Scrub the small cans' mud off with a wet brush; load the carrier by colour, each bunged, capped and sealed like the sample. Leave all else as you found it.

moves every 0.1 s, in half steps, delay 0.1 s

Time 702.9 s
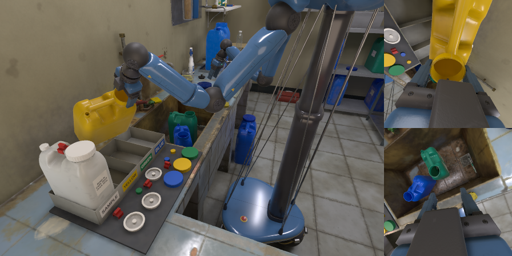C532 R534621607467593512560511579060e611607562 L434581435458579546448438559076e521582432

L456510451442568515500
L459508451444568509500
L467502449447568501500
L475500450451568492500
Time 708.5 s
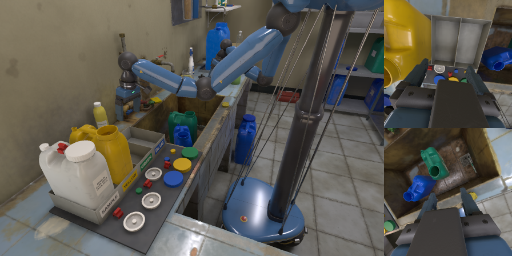C532 R534621607467593512560511579060e611607562 L432611456484599499544509589094e515580455

L542568592505488506500
L542568592505488506500
L542566592504490508500
L542566592504492508500
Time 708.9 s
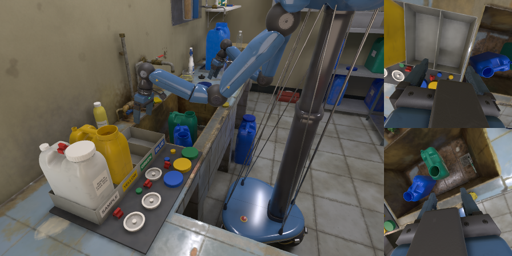C532 R534621607467593512560511579060e611607562 L442626476479598500535508593094e528591463

L544568593504492508500
L544568593506492509500
L544566593505494511500
L545564592506496512500
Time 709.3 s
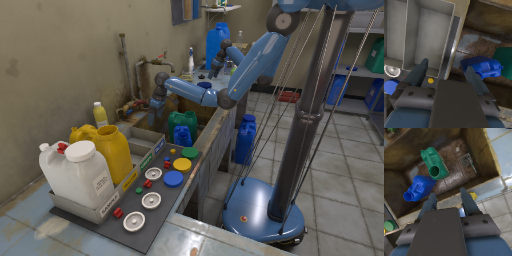C532 R534621607467593512560511579060e611607562 L451641497472596502529507595094e540597469

L545564592507498510500
L544564593507498510500
L545564594508500513500
L545562594509504514500
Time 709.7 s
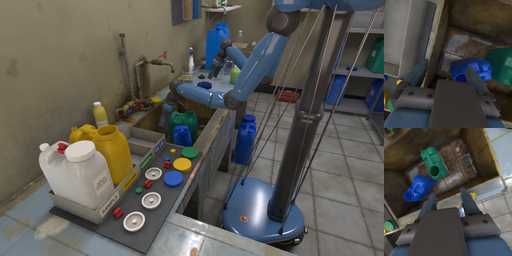C532 R534621607467593512560511579060e611607562 L461656517464593505526505596094e550601473

L547562595509506514500
L547560593509506514500
L547556593509510514500
L542550585508512513500
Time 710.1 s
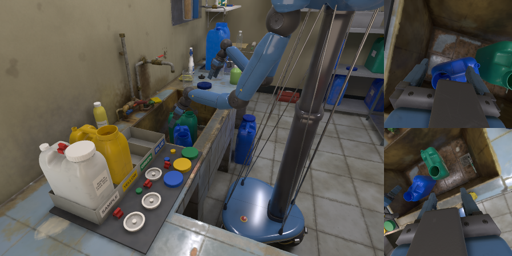C532 R534621607467593512560511579060e611607562 L472670538455588513530502595094e556601477

L532538565506510509500
L521524542505506506500
L509510519502504504500
L502502504
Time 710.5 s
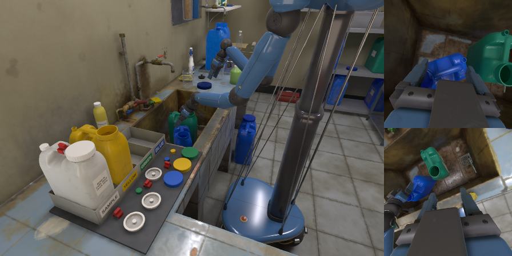C532 R534621607467593512560511579060e611607562 L478677551450584519536500593094e557600483

hold
hold
hold
hold
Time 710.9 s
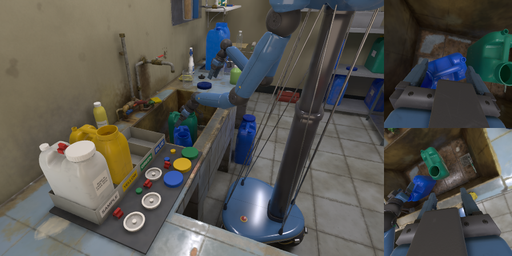C532 R534621607467593512560511579060e611607562 L478677551450584519536500593094e557600483

hold
hold
L500500497
hold
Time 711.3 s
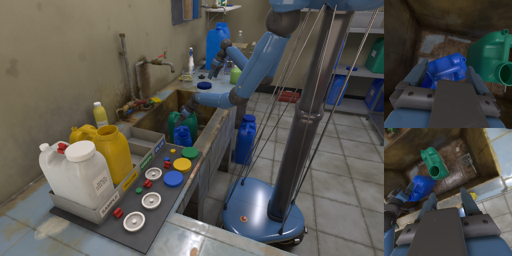C532 R534621607467593512560511579060e611607562 L478677551450584519536500593094e557600483

hold
hold
B500497500
B501489500
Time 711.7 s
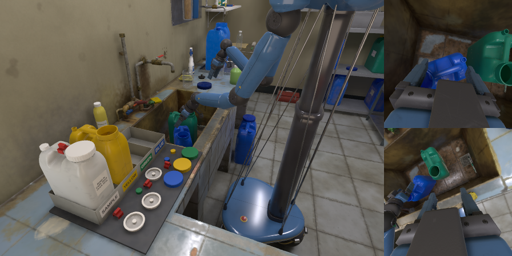C532 R534621607467593512560511579060e611607562 L478677551450584519536500593094e557600483

B502478500
B503467500
L503500510 B503458500
B503451499
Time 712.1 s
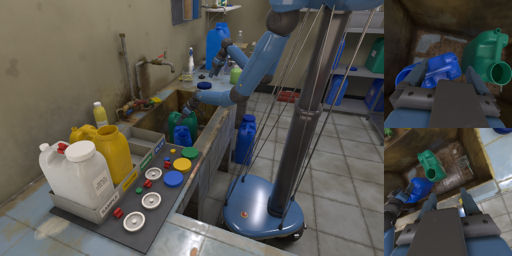C532 R537620617467593513560511579060e613607570 L481677560450584520536500593094e559600491

B504447499
B504447500
B504449500
B504454500
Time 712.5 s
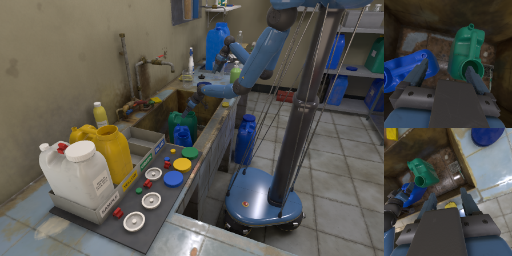C532 R545621641466593512560511579060e620607592 L488677584450584519537501593094e566600513

B503460500
B502469500
B502479500
B501490500
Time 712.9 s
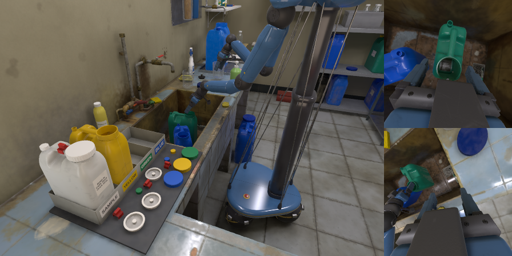C532 R550621657466593512560512579060e626607610 L493677600450584519537501593094e572600531

hold
hold
hold
hold
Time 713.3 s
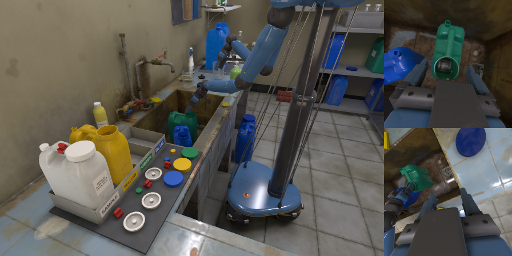C532 R550621657467593512560511579060e626607612 L493677600450584519537500593094e572600533

hold
L504510505 B500500500
L503522502
L502534501
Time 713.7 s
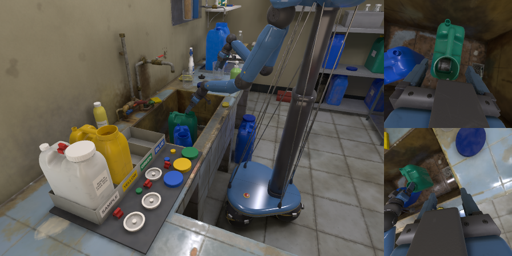C532 R550621658466593512560511579060e626607612 L494679601450584519537501593094e572600533

L502542501502498501500
L502542501
L503536500
L502524501
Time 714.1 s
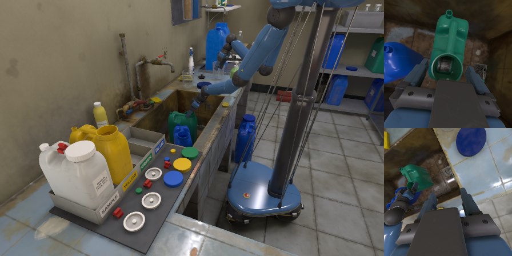C532 R550621657467593512560511579060e626607612 L494688601449584519536500593094e569597537

L502514501500500500460
L500506500500500500460
L501502498500500500460
hold
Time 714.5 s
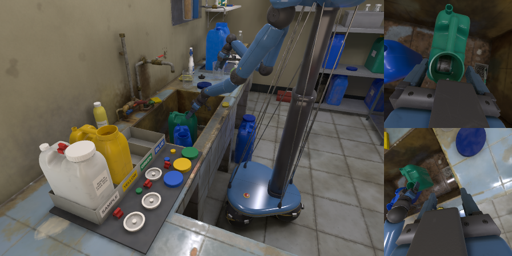C532 R550621657467593512560511579060e626607612 L494691601449584519536500593094e566595540

L500500500500500500460
L501502498500500500490
L501502498498500499490
L501496498498500499490
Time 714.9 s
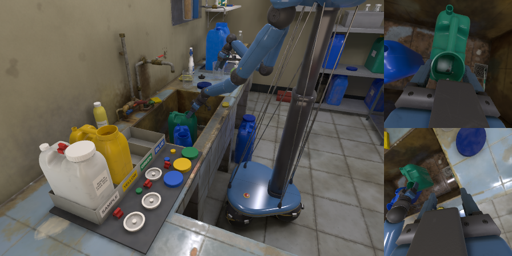C532 R550621657466593512560511579060e626607612 L494690601449584520536500593076e566595540

L498482499500500500490
L495454496501498498500
L490426490506494499500
L484408474511488498500
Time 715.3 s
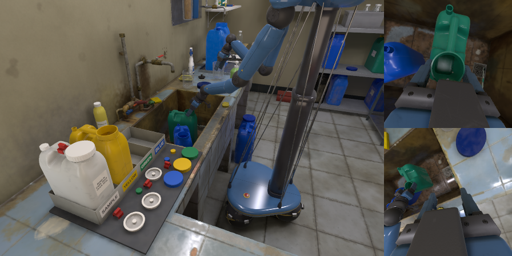C532 R550621657467594512560511579060e626607612 L493684601451585519535499594076e569598537

L476400461516480494500
L469400448520476490500
L463402439522474486500
L462406433523474485500
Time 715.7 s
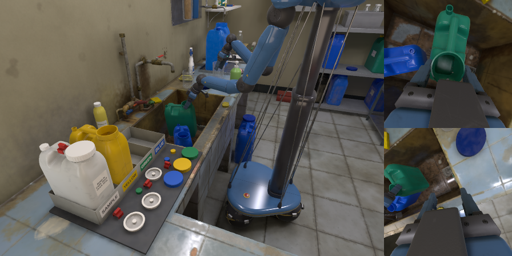C532 R550621657466593512560511579060e626607612 L488663591456587522520485597076e574602526

L461408430522476486500
L462410426522478486500
L462408426522478486500
L462408426521482488500
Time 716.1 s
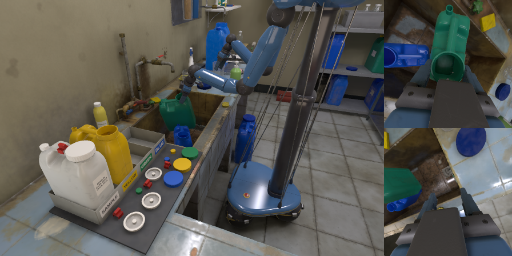C532 R550621657467593512560511579060e626607612 L480643575463588530500467595076e572603520

L463412424518486488500
L464414420514490491500
L464416417512494494500
L464420413508500496500
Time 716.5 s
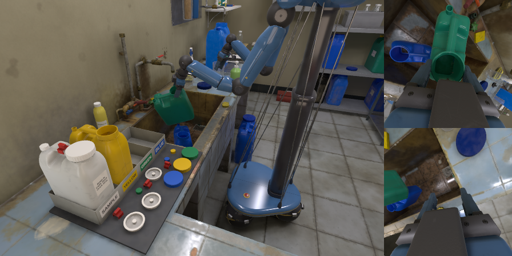C532 R550621657467593512560511579060e626607612 L473624558470587538488457590076e564601516

L465424405501504498500
L464430403496508502500
L465434401495512506500
L462436399495514511500
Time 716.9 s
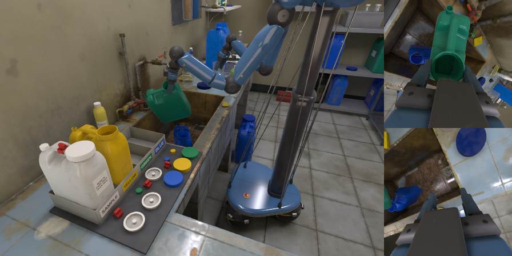C532 R550621657467593512560511579060e626607612 L466609538474588539493458590076e552596510

L460438398494518515500
L460440398495520521500
L459444396495522524500
L459444396494524525500
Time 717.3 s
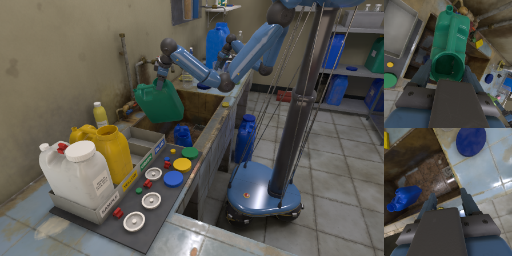C532 R550621657467593512560511579060e626607612 L457596515469586539511462592076e542590501

L460446395491524526500
L463452394490522525500
L463456390488518523500
L463466387486514519500
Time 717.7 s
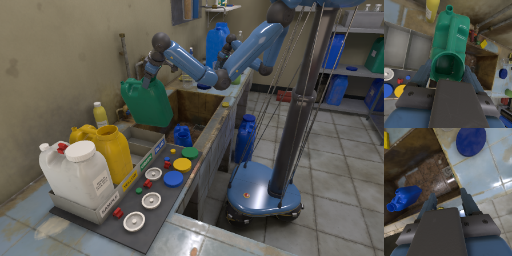C532 R550621657467593512560511579060e626607612 L448585492461583540534473590076e535582489

L463478384483510517500
L464488383482504514500
L464496383482500512500
L464502385484494508500
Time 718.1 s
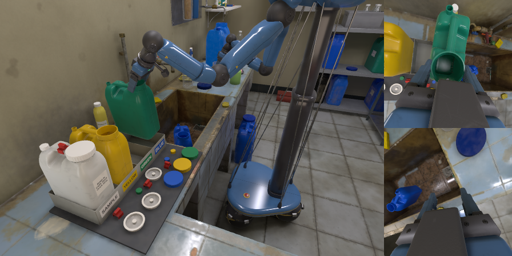C532 R550621657467593512560511579060e626607612 L439582466454583531542490590076e530573477

L468508393485490507500
L478508420489490505500
L486506451496492502500
L492502480
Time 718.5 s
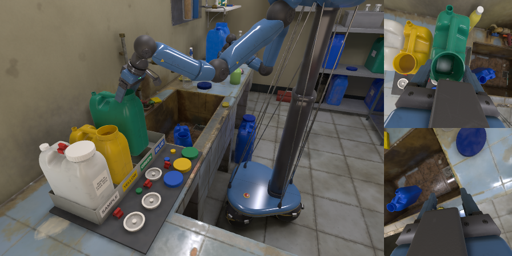C532 R550621657467593512560511579060e626607612 L433584445450584520537500593076e528565469

L501500496499498502500
hold
hold
hold
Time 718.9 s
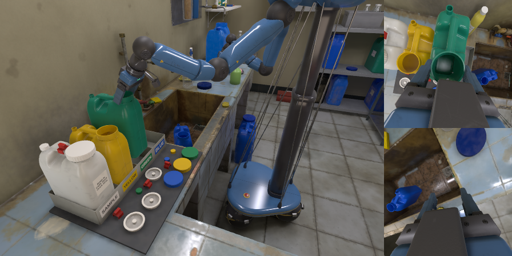C532 R550621657467593512560511579060e626607612 L433584444450585519536501593076e528564468

L500496500502500504500
L500498500
L503500500
L503506500502500501500
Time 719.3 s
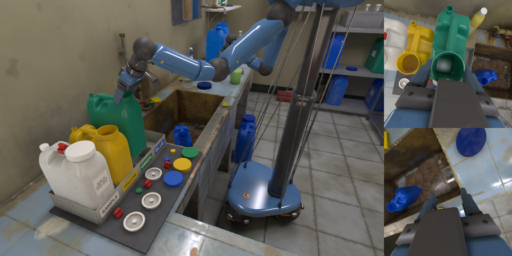C532 R550621657467593512560511579060e626607612 L432584444449584519536500593076e528564468

L503514500
L503522500502500504500
L503526500
L503530500
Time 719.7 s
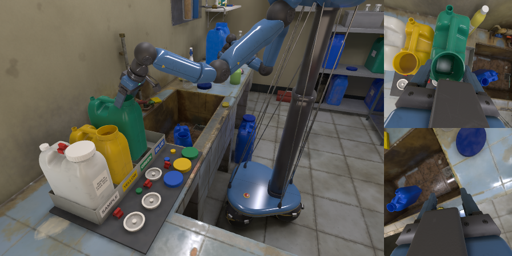C532 R550621657467593512560511579060e626607612 L433589443448583520536500593076e529566468

L502536501
L498550503
L498552503
L499546502
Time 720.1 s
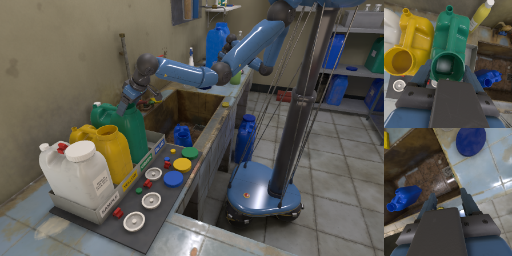C532 R550621657467593512560511579060e626607612 L433598443448583520536500593076e531569469

L502538501
L502522501
L502510501
L502502501
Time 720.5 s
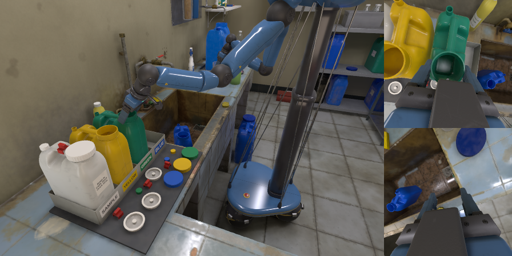C532 R550621657467593512560511579060e626607612 L433606444448583520536500593076e532571470

L500500500
L500500500
hold
hold
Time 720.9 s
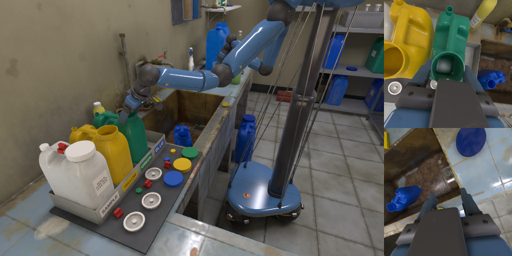C532 R550621657467593512560511579060e626607612 L433606444448583520536500593076e532571470

L500500500501500498518
hold
hold
hold
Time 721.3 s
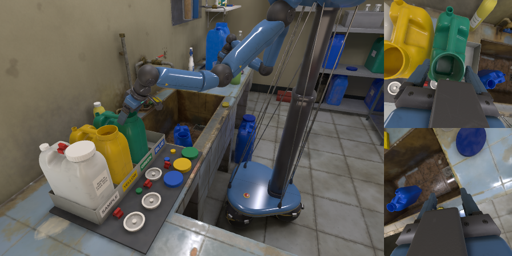C532 R550621657467593512560511579060e626607612 L433606444448583520536499593093e532571470

hold
hold
L503492500
L503480500
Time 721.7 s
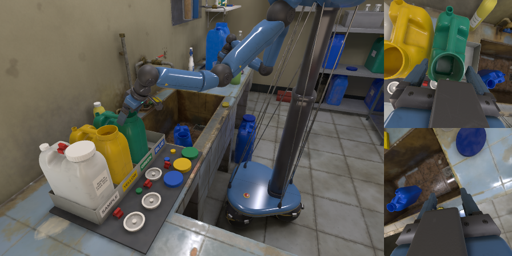C532 R550621657467593512560511579060e626607612 L433606444449583521536499593094e532571470

L506462499
L510438500500502500500
L520432517500510500500
L532444541503522500500
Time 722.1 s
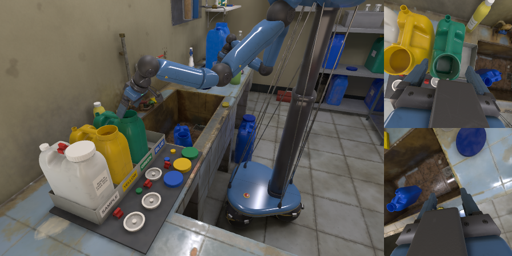C532 R550621657467593512560511579060e626607612 L435596444449583521537499593094e532570469

L544476569506534499500
L551510591507544500500
L552544602510544500500
L552564599510538497500
